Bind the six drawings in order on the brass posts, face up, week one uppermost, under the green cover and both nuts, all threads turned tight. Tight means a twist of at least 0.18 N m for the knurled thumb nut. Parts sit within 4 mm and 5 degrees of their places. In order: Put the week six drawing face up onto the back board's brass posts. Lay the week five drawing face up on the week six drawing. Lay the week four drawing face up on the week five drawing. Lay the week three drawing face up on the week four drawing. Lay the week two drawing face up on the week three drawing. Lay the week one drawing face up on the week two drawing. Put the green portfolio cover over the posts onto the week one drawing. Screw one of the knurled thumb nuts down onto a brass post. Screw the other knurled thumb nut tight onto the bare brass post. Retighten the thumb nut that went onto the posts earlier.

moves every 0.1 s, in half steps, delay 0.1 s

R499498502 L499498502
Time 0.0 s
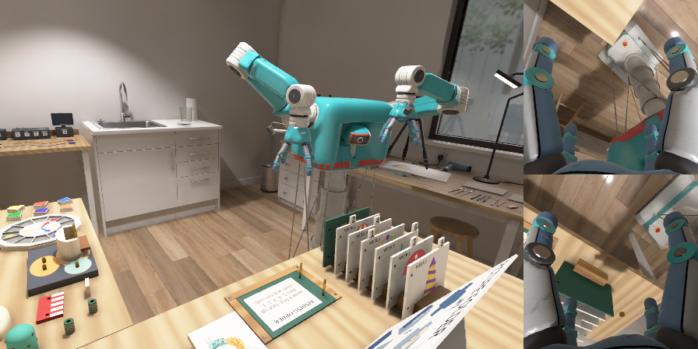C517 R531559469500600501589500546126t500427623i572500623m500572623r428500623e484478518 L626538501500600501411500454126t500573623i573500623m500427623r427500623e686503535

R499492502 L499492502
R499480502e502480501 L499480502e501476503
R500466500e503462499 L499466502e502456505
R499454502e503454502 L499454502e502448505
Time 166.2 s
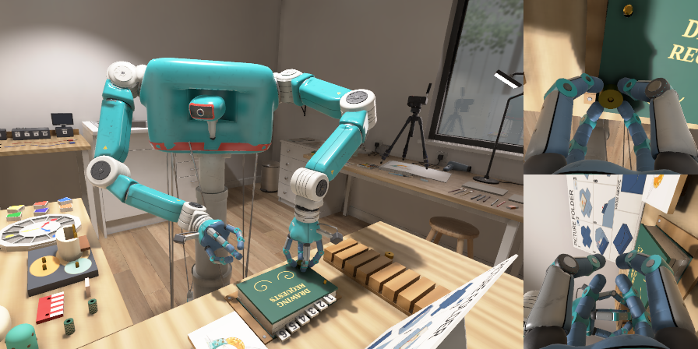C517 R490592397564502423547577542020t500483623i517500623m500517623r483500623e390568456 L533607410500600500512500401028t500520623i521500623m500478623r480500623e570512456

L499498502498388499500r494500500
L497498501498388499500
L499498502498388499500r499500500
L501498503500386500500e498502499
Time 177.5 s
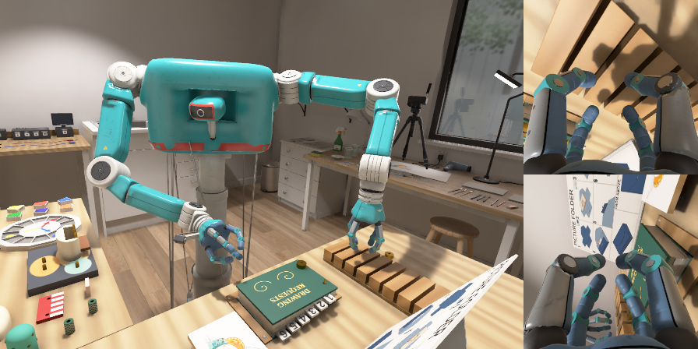C517 R490592397564502423547577542020t500483623i517500623m500517623r483500623e390568456 L582600426499600495580503560044t500528623i529500623m500471623r471500623e597502484

L601492545503424502500
L595494544505430503500
L586500539506438501500
L566510530503452499500
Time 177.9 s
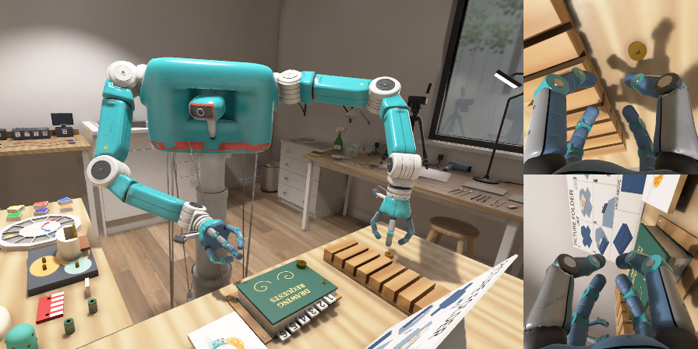C517 R490592397564502424547577542020t500483623i517500623m500517623r483500623e390568456 L601599435499600499542502591044t500528623i529500623m500471623r471500623e600501492

L541518521503468499500
L520512509
L505504503500496500500
hold
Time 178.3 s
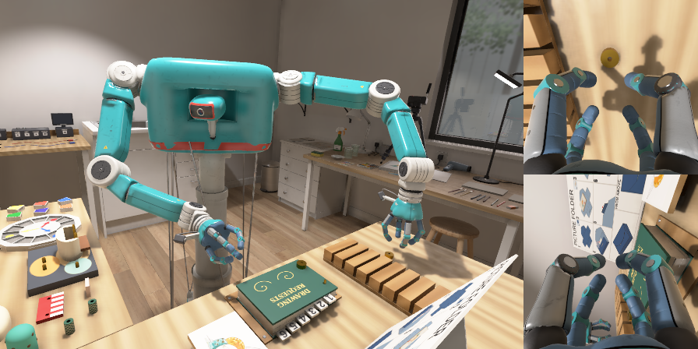C517 R490592397564502424547577542020t500483623i517500623m500517623r483500623e390568456 L609602438500600500523500597044t500528623i529500623m500471623r471500623e601504494

hold
L494504510
L488516518t500497500i497500500m500503500r503500500
L484530525t500497499i496500499m500504499r504500499
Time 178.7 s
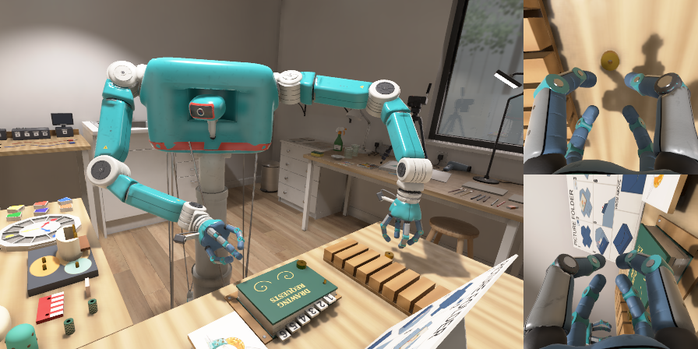C517 R490592397564502424547577542020t500483623i517500623m500517623r483500623e390568456 L608604440500600500523500597043t500528623i529500623m500471623r472500623e601504495

L483540527t500498500i497500500m500503500r502500500e499512502
L488540518t500498499i496500499m500504499r504500499e496518491
L494532506t500494498i492500497m500509497r508500497
L501522503t500499500i499500500m500502500r501500500
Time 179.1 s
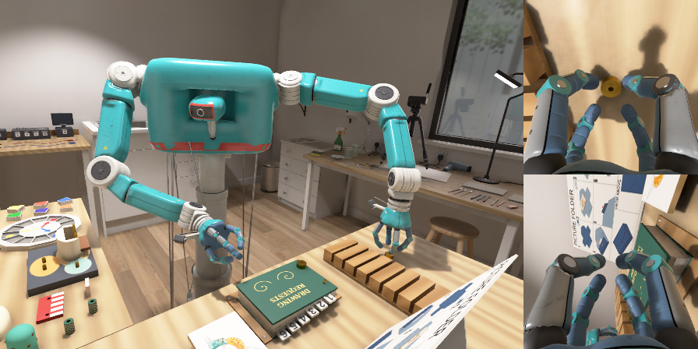C517 R490592397564502424547577542020t500483623i517500623m500517623r483500623e390568456 L605613444500600500523500597034t500524622i524500622m500477622r476500622e601508494

L501512503t500497500i495500499m500505499r505500499
Lt500499502i500500502m500501502r500500502
Li499500501
Lt500497501i498500502m500502502r501500502
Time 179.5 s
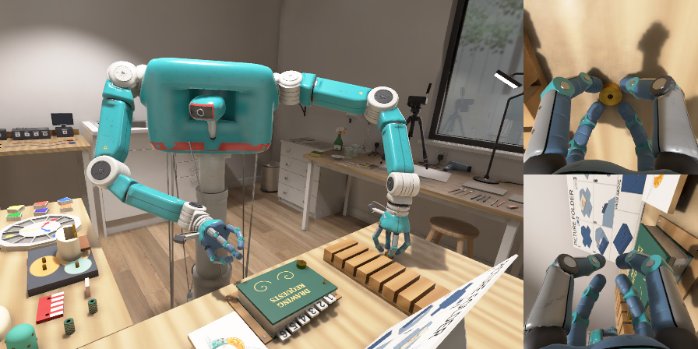C517 R490592397564502423547577542020t500483623i517500623m500517623r483500623e390568456 L606615444500600500523500597029t500522623i521500622m500480623r479500622e600509493

L499498502t500496501i497500501m500504501r503500501
Lt500495500i496500500m500505500r504500500
Lt500495500i495500500m500506500r506500500
Lt500494500i495500500m500506500r506500500
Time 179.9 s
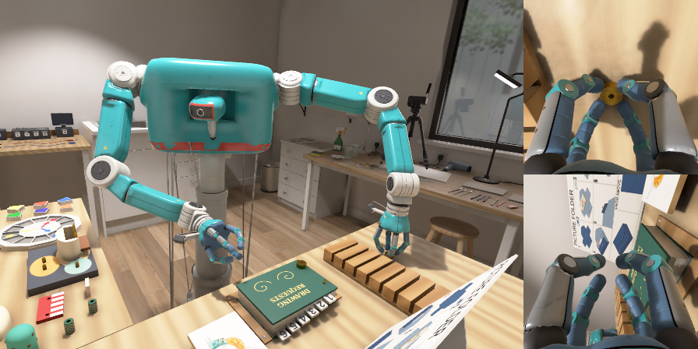C517 R490592397564502423547577542020t500483623i517500623m500517623r483500623e390568456 L605615444500600500523500597020t500517623i518500623m500484624r482500623e600509493

Lt500495500i495500500m500501500r505500500
Lt500494500i495500500m500500499r506500499
Lt500494500i494500500r507500499
Lt500494500i495500500
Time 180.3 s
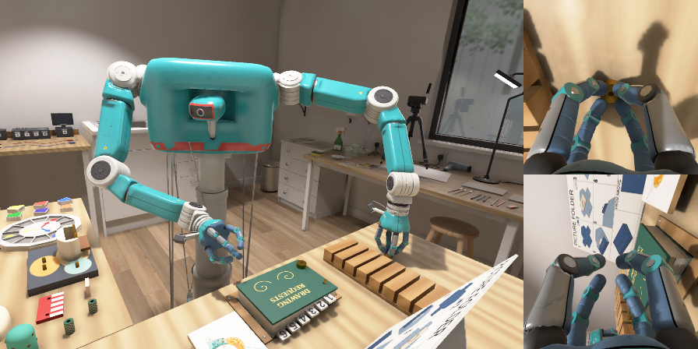C517 R490592397564502423547577542020t500483623i517500623m500517623r483500623e390568456 L606615444500600500523500597013t500511624i513500624m500485623r486500624e600509494

Lt500498499i498500499m500502500r502500499
Lt500494496i492500495m500507497r508500495
Lt500491494i487500492m500513494r514500492
Lt500488493i483500490m500515492r517500490
hold
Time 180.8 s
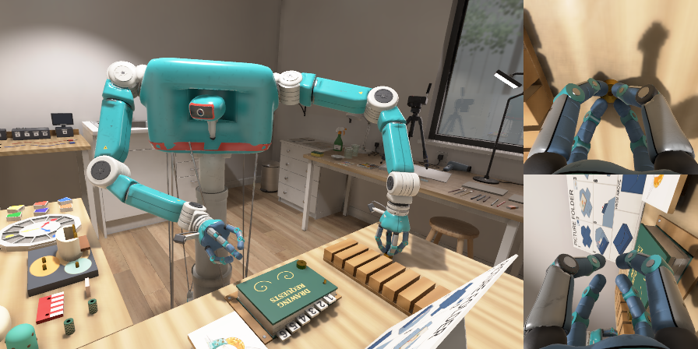C517 R490592397564502423547577542020t500483623i517500623m500517623r483500623e390568456 L606615444500600500523500597012t500511624i513500624m500486623r486500624e600509494

hold
L500496500m500503499
L495474497499498497500
L486450488497492496500
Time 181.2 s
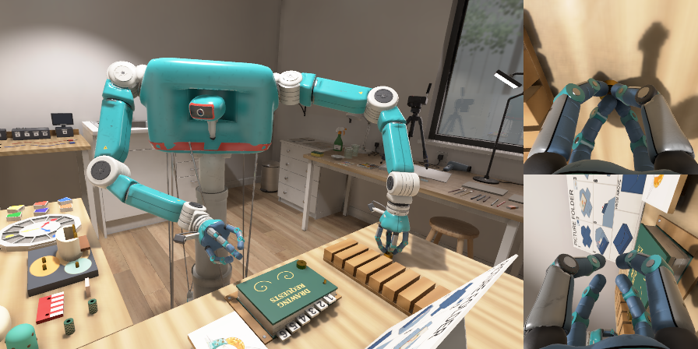C517 R490592397564502424547577542020t500483623i517500623m500517623r483500623e390568456 L605614444500600500523500597000t500510623i513500624m500499616r486500624e600509494

L464436471491480491500
L441436453486466483500
L423450441483456481500
L416466433478450481500
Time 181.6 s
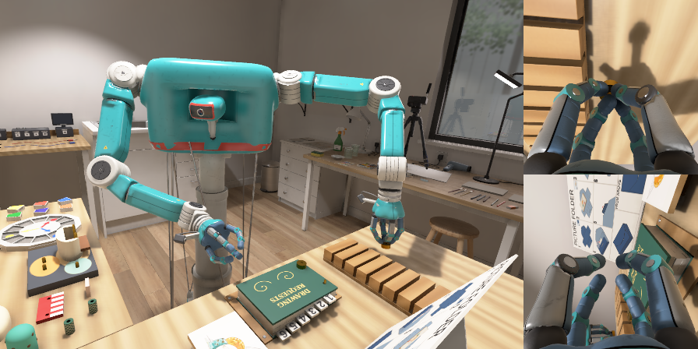C517 R490592397564502423547577542020t500483623i517500623m500517623r483500623e390568456 L594600434512599492500508600000t500510623i513500624m500499617r486500624e600500491

L414478429477448485500
L412482428477446492500e460518427
L411484430483442502500
L411486430487438511500
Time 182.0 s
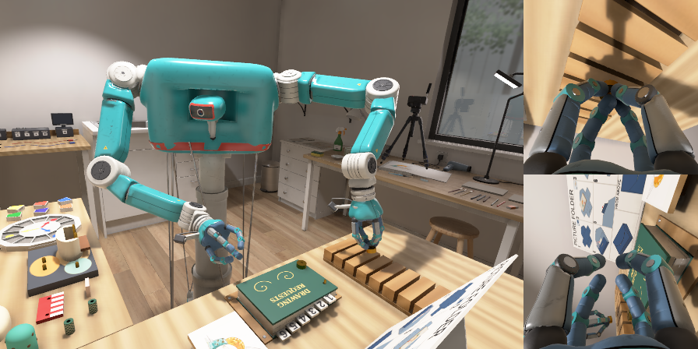C517 R490592397564502423547577542020t500483623i517500623m500517623r483500623e390568456 L574597417523596485462523589000t500510623i513500624m500499617r486500624e592504476

L411490430494434519500
L413492431501434528500
L419496436506436531500
L430504445509442528500
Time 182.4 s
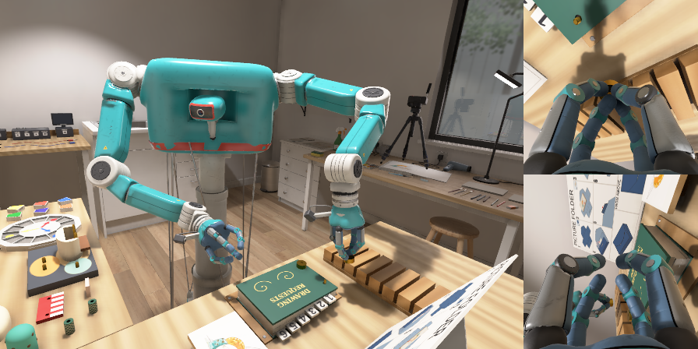C517 R490592397564502423547577542020t500483623i517500623m500517623r483500623e390568456 L558596403513599492424515563000t500510623i513500624m500499617r486500624e583509466

L449512460509458521500
L468518475505474512500
L484512491502488505500
hold
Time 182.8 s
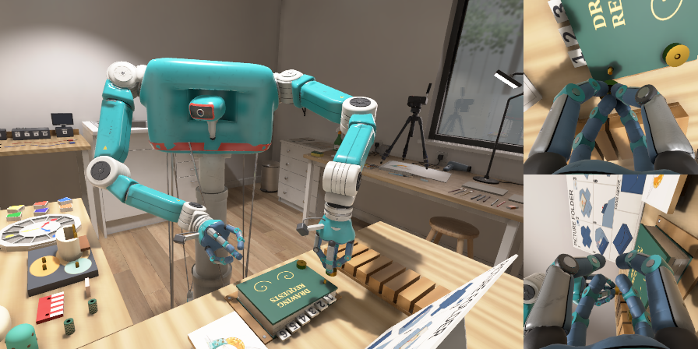C517 R490592397564502423547577542020t500483623i517500623m500517623r483500623e390568456 L547599395500600500408500540000t500510623i513500624m500499617r486500624e571516458

hold
L502498501
L500498500
L496498500
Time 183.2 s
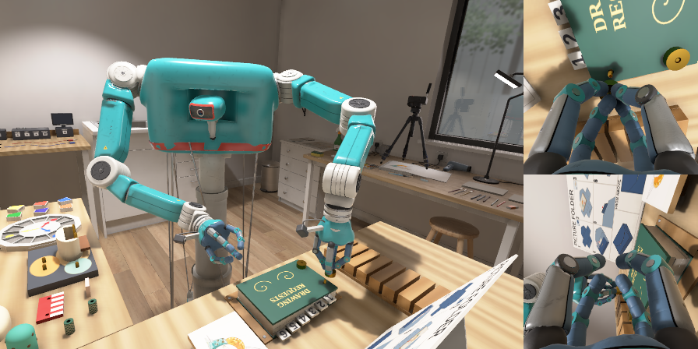C517 R490592397564502423547577542020t500483623i517500623m500517623r483500623e390568456 L547600395500600500408500539000t500510623i513500624m500499617r486500624e570517457

L494500499
L492502498
L490502497
L491502500
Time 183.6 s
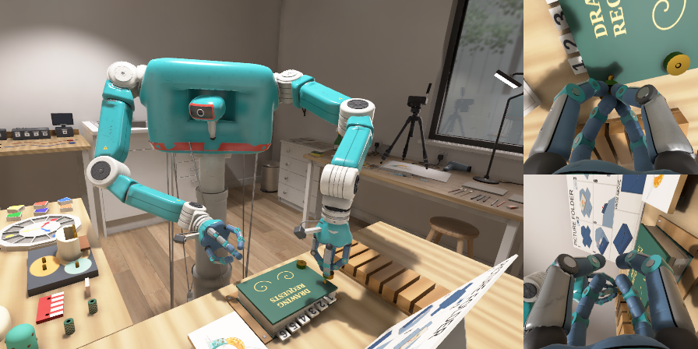C517 R490592397564502423547577542020t500483623i517500623m500517623r483500623e390568456 L546600395500600500408500540000t500510623i513500624m500499617r486500624e569518457

L496504500
L497506501
L497508501
L499508502e495500497
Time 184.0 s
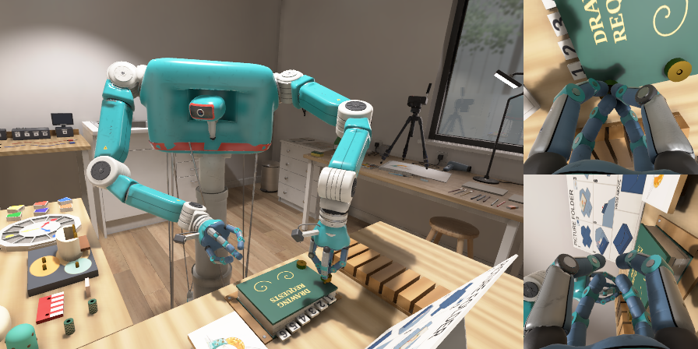C517 R490592397564502423547577542020t500483623i517500623m500517623r483500623e390568456 L545602394500600500408500539000t500510623i513500624m500499617r486500624e568519456

L499508502
L500506500
L502506501
L501498503t500493496
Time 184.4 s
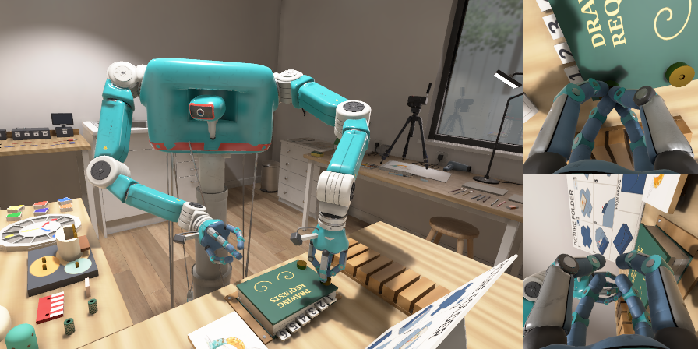C517 R490592397564502423547577542020t500483623i517500623m500517623r483500623e390568456 L544604394500600500408500540000t500506622i513500624m500497617r486500624e567520456

Lr517500491
L502498501
hold
hold
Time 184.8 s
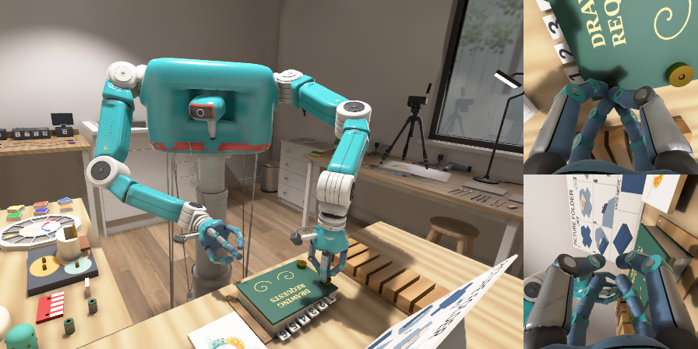C517 R490592397564502424547577542020t500483623i517500623m500517623r483500623e390568456 L544604394500600500408500540000t500506622i513500624m500497617r486500624e567520456

hold
Lt500499499i491500495m500496502r510500495
Lt500501500i494500497m500493504r507500497
hold
Lt500499499i492500496m500496502r508500496
Lt500495497i487500493m500504497r513500493
Lt500493496i483500491m500509495r517500491
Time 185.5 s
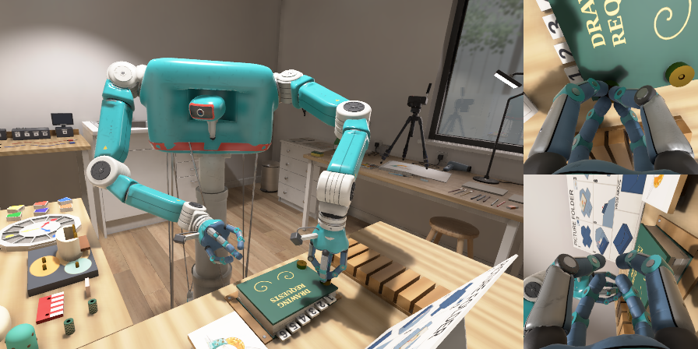C517 R490592397564502424547577542020t500483623i517500623m500517623r483500623e390568456 L544604394500600500408500540002t500506621i513500624m500491621r486500624e567520456

hold
Lt500498499i486500493m500504498r514500493
Lt500503502i494500497m500497502r507500497
Lm500496502
Lt500502501m500497501
Lt500497498i488500494m500503498r512500494
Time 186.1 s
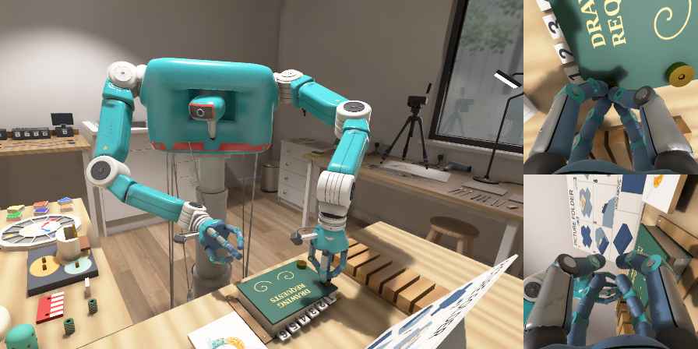C517 R490592397564502423547577542020t500483623i517500623m500517623r483500623e390568456 L544604394500600500408500540002t500506622i513500624m500491621r486500624e567520456

Lt500493496i483500491m500509495r517500491
Lt500494496m500509495
hold
Lt500502501i492500496m500498501r508500496
Lt500503502i494500497m500497502r507500497
Lm500496502
Li493500497m500499501
Lt500496498i487500493m500505497r513500493
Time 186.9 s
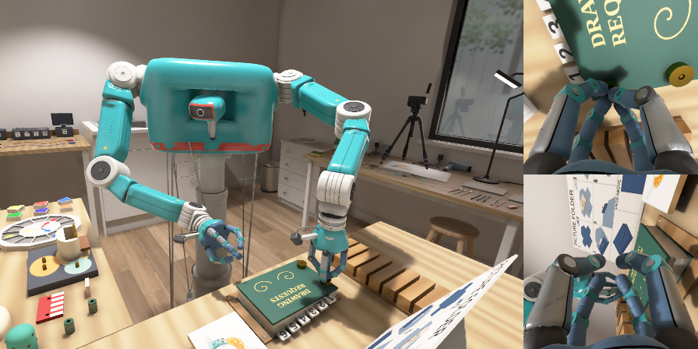C517 R490592397564502423547577542020t500483623i517500623m500517623r483500623e390568456 L544604394500600500408500540002t500506622i513500624m500491621r486500624e567520456

Lt500493496i483500491m500509495r517500491
Lt500494496
Lt500497498i485500492m500505497r515500492
Lt500506500i495500495m500496500r506500495
Lt500517503i507500499m500485503r494500499
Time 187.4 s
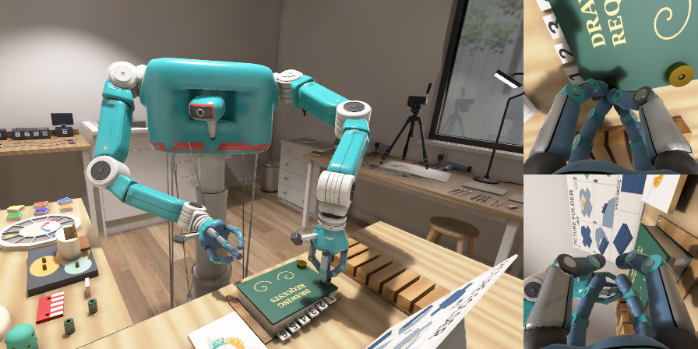C517 R490592397564502423547577542020t500483623i517500623m500517623r483500623e390568456 L544604394500600500408500540000t500504620i513500624m500494619r486500624e567520456

Lt500520503i512500500m500482504r489500500
Li513500501r488500501
Li508500501m500491502r492500501
hold
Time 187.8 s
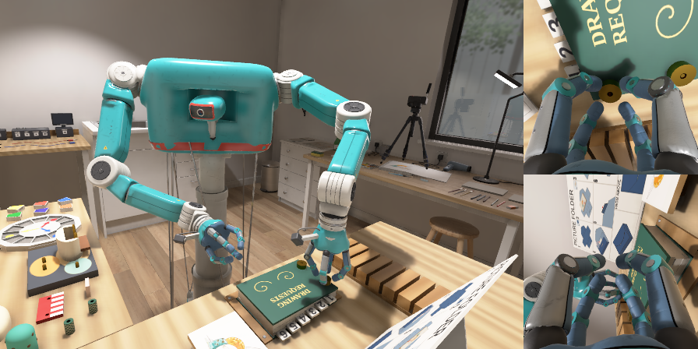C517 R490592397564502423547577542020t500483623i517500623m500517623r483500623e390568456 L545604394500600500408500540033t500524623i524500623m500477623r476500623e567520456

hold
L500498500500478500500
L502498501500432500500
L502502501500400500500
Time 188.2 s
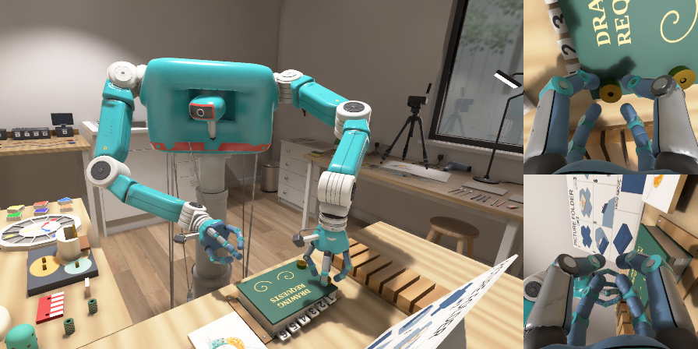C517 R490592397564502423547577542020t500483623i517500623m500517623r483500623e390568456 L545604394500600500401500517036t500525623i525500623m500476623r475500624e567520456

L501506503500388500500e496506500
L499508502500386500500
L500504500500386500500
L501504503500408500500t500495500i494500500m500505500r506500500
